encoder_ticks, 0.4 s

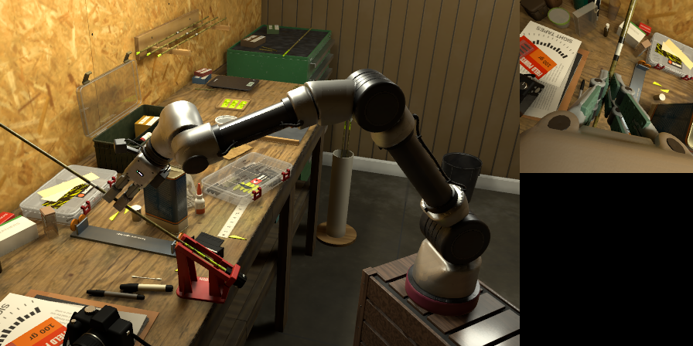R joints 15 31 78 -25 36 38, 978 -407 229, 51 -40 -76, -62 -79 0, 6. Camera 1215 691 852, -43 -78 -46, -88 47 2
2223,2398,2934,1762,2457,2485,6

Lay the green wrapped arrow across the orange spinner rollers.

2231,2434,2808,1826,2555,2409,0
